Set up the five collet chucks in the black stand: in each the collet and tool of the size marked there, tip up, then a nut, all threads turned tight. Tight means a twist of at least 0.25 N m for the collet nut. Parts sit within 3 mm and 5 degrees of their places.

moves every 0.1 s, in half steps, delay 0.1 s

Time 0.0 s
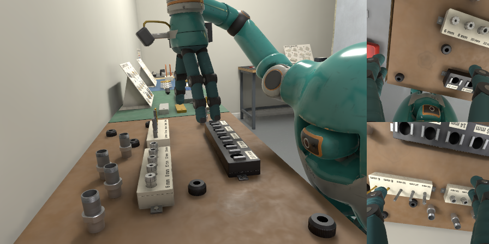C516 R503523455500600500530500405127t500425646i512574647m488574647e555481506 L504523359499600501470499595126t500575645i512426647m488426647e549485302

hold
R500492500e513482493 L502492501e492508499
R502478501499500502500e529450482 L502476501499500502500e483516501
R504466501e538428474 L502466501e482510505
R502468501e532426470 L500470500e486506506
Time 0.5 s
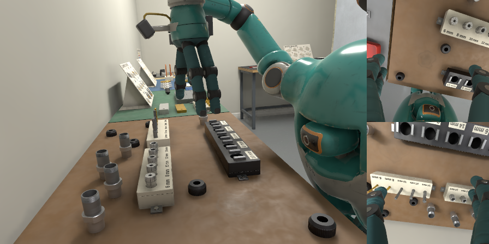C516 R503519456499600500530500405127t500425646i512574647m488574647e561471503 L504518359498600500470499595126t500575645i512426647m488426647e546487302

R498486499501500498500e522442469 L498486499501500498500e485514508
R496500501e512470476 L496502499e488520505
Re505492491 Le493514502
hold
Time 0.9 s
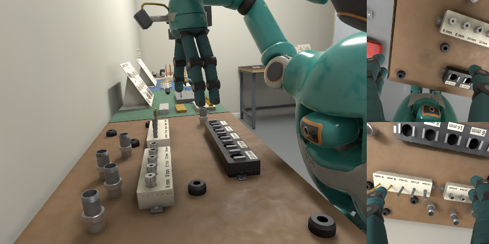C516 R503517455500600501530500405127t500425646i512574647m488574647e564463498 L504517359499600501469499595126t500575645i512426647m488426647e544490303

hold
hold
L500500500 B500499499
B500495497
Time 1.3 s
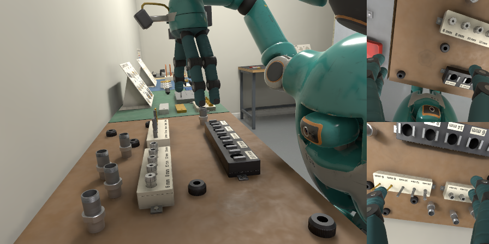C516 R503517456500600500530500405127t500425646i512574647m488574647e564463499 L504517359499600501470499595126t500575645i512426647m488426647e544490303

B499490495
B499486492
B499481490
B498477487
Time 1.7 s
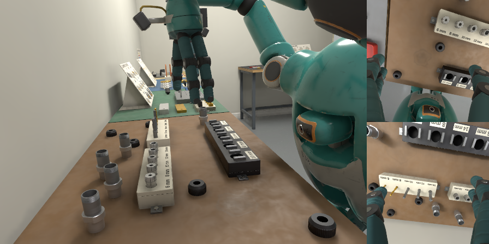C516 R503517464500600500528500404127t500425646i512574647m488574647e565463506 L502517367499600501472499596126t500575645i512426647m488426647e540490311

B497473485
B497470483
B498467482
B497465481
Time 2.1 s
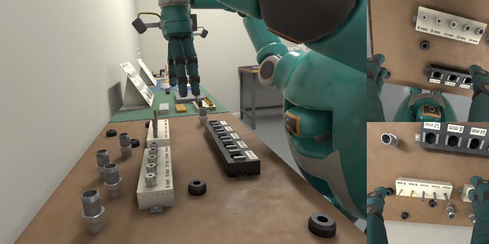C516 R504517480500600500523500403127t500425646i512574647m488574647e567463516 L498517383499600501476499597126t500575645i512426647m488426647e535490323

B497465480
B497464480
B497464480
B497465481
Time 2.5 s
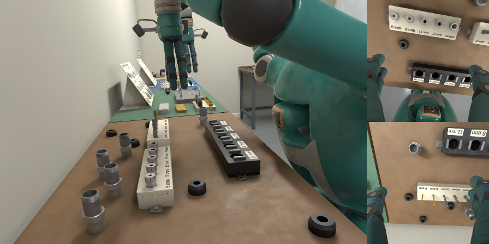C516 R506517502500600500517500402127t500425646i512574647m488574647e571463535 L494517406499600501482499598126t500575645i512426647m488426647e527490343

B497467482
B497469483
R501500498 B498473484
B498476486
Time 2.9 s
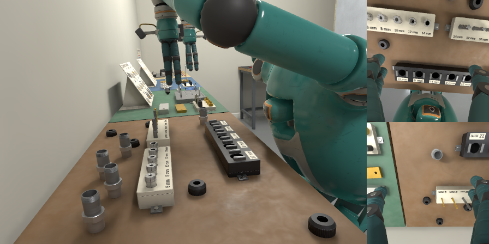C516 R509517523500600500512500401127t500425646i512574647m488574647e576463552 L492517427499600501488499599126t500575645i512426647m488426647e522490363

B498479488
B499484491
B499489494
B500494497
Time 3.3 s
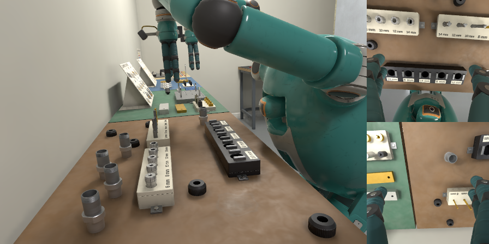C516 R511517535500600500508500400127t500425646i512574647m488574647e580463563 L491517440499600501491499600126t500575645i512426647m488426647e518490377

hold
hold
hold
hold
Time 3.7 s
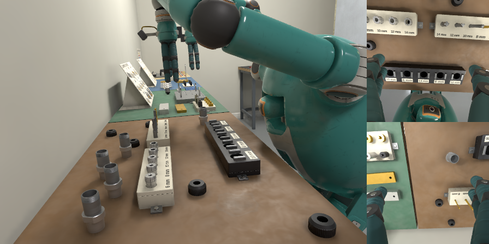C516 R511517535500600500508500400127t500425646i512574647m488574647e580463563 L491517440499600501491499600126t500575645i512426647m488426647e518490377

hold
hold
hold
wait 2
R499498504499500502500
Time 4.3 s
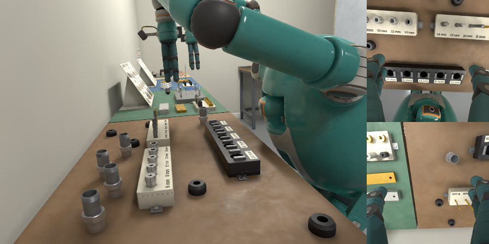C516 R511517535500600500508500400127t500425646i512574647m488574647e580463563 L491517441499600501491499600126t500575645i512426647m488426647e518490377

R496496507497498503500
R495496509496496505500
R494494513494496506500
R493494517494494506500
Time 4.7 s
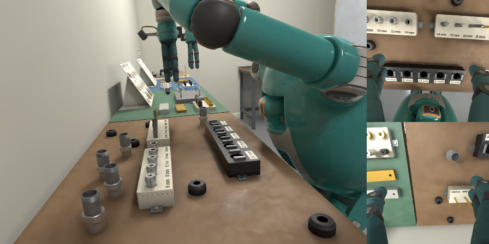C516 R510516537497600498510498401127t500425646i512574647m488574647e581465565 L491517441499600501491499600126t500575645i512426647m488426647e518490377

R490492520493492508500e504528528
R488492519491492510500e502534534
R485494520490490512500e500536534
R481496521490488512500e498538533
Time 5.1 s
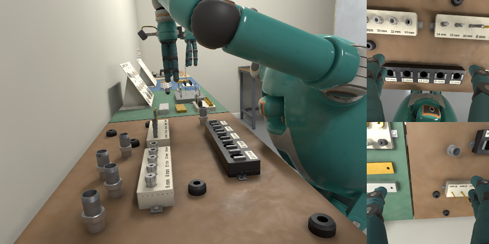C516 R507514541489599490517492402127t500425646i512574647m488574647e582472573 L491517441499600501491499600126t500575645i512426647m488426647e518490377

R477498518489486513500e492542531
R474498517489484513500e488544532
R471498512491482514500e480546531
R468500507491480514500e473548527
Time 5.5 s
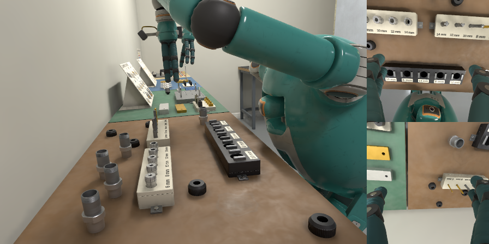C516 R501514545481596480531486406127t500425646i512574647m488574647e579482580 L491517441499600501491499600126t500575645i512426647m488426647e518489377

R464502501491478514500e466548523
R460500494493476515500e459546518
R454498485495474515500e450542513
R453496477499472516500
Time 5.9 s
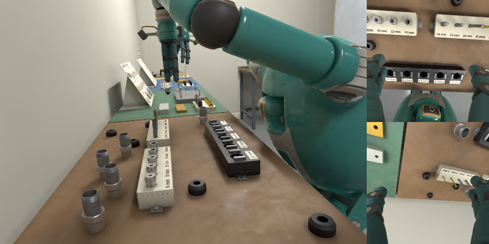C516 R494514544476593471546485413127t500425646i512574647m488574647e573490583 L491517441499600501491499600126t500575645i512426647m488426647e518490377

R451492468501472517500
R452490460501470515500e435522492
R454488454503472509500e434508483
R459490449503474503500e432502476
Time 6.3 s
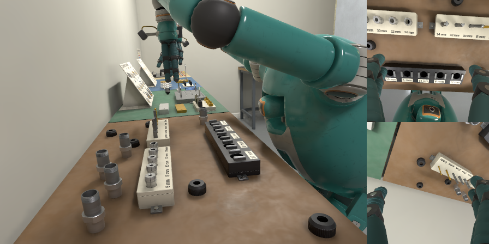C516 R482511535474590465568492427127t500425646i512574647m488574647e555497582 L491517441499600501491499600126t500575645i512426647m488426647e518490377

R468496448503478497500e435500473
R476498448506480489500e438486465
R483494448507482485500e441478460
R487490448509484486500e443472455
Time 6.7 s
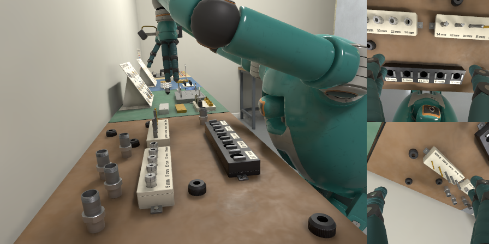C516 R477511523486593465578489439127t500425646i512574647m488574647e541495574 L491517441499600501491499600126t500575645i512426647m488426647e518490377

R489486450512486489500e454466454
R493480456516488490500e461462452
R498476461518490491500e468456450
R499474464519492493500e476454450
